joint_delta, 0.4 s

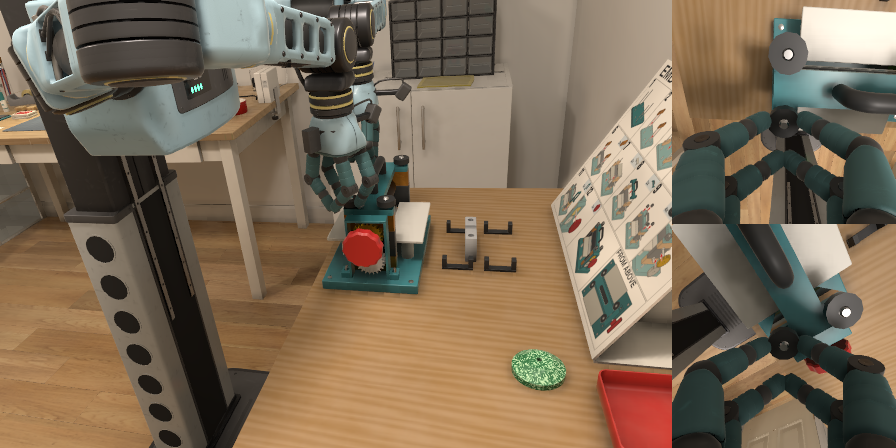R joints 106 41 -109 126 -85 76 -66, 356 -104 942, 0 0 -100, 85 -52 0, 19, tips 18 -18 130, 19 18 131, -19 6 126, -19 -5 126. L joints 86 38 -89 125 -94 90 -1, 350 81 942, 0 0 -100, 4 -100 0, 19, tips 19 17 130, 19 -18 130, -19 -5 126, -19 5 126. Torso joints 692. Base. Camera 546 -757 1257, -26 85 -46, 96 24 -10

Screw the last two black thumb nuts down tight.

R502491501505502498749485t500517493i500475488m500486492r500515492 L502517499507502499251485t499483493i500526488m500514492r500486492 B500500500
